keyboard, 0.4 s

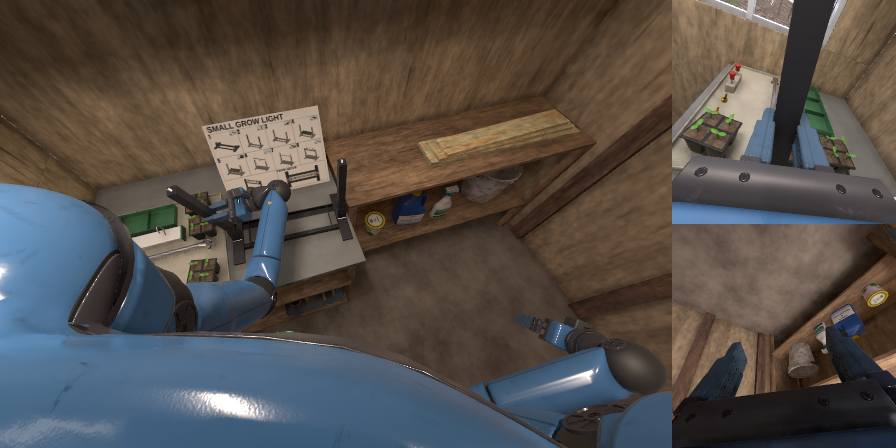R 517 673 99, 19 91 38, -90 0 44, 94. L -385 653 423, -95 22 -22, -25 -14 96, 25. Base. Camera 852, 0 86 51, 100 0 0

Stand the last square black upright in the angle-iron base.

L> d10 f3 w15 k7 j5 x25
